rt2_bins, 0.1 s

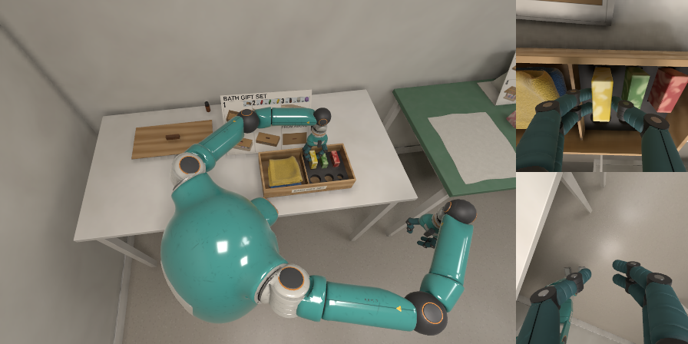R 530 -411 175, 1 1 -100, 0 -100 -1, 30, tips 0 -24 145, 12 23 147, -12 23 147. L 563 96 83, -10 -13 -99, 81 -59 -1, 21, tips 0 19 145, 12 -19 146, -12 -18 147. Base. Camera -65 -248 1101, 32 39 -86, 75 -66 -2

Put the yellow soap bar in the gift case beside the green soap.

0 128 128 128 128 128 128 194 128 128 128 128 128 128 128 128 128 128 128 126 128 128 128 243 128 128 128 128 128 128 128 128 128 128 128 128
